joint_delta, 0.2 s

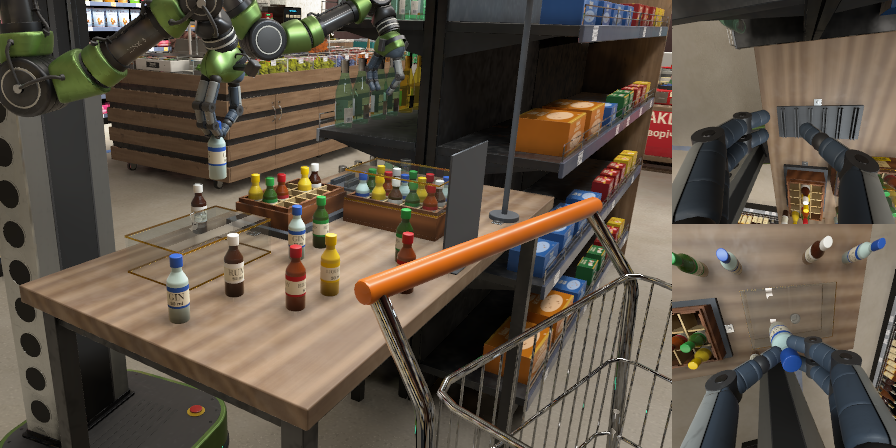R joints -18 -3 127 27 -107 131, 397 -88 1083, -3 -18 -98, -18 -97 18, 4, tips 0 -9 144, 12 11 146, -12 12 146. L joints 48 30 84 29 -101 121, 483 617 1101, -15 5 -99, 93 -34 -16, 32, tips 0 26 145, 12 -24 147, -12 -24 147. Torso joints 788. Base. Camera 1004 -1033 1283, -35 88 -32, 93 37 3

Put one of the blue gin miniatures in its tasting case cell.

R410551441508502487496t500515493i500486494m500484493 L500500500500500500501t500500500i500499500m500500500 B500500500
